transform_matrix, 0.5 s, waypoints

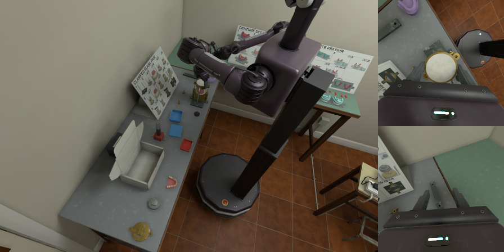R 620 -283 157, 76 4 -65, 5 -100 0, 59. L 470 -82 159, -7 -20 -98, -95 31 0, 79. Base. Camera -89 845 1039, 35 -52 -78, -77 -64 8
right matrix: 0.644 0.053 0.763 0.620 0.034 -0.999 0.041 -0.283 0.764 0.000 -0.645 0.157; gripper: 0.059
left matrix: -0.298 -0.952 -0.068 0.470 -0.930 0.306 -0.203 -0.082 0.214 0.002 -0.977 0.159; gripper: 0.079
base: 0.000 0.000 0.000

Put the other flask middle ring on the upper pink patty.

right matrix: 0.644 0.053 0.763 0.619 0.035 -0.999 0.040 -0.283 0.764 0.000 -0.645 0.157
left matrix: -0.299 -0.952 -0.064 0.470 -0.932 0.306 -0.196 -0.082 0.206 0.001 -0.979 0.152; gripper: 0.069
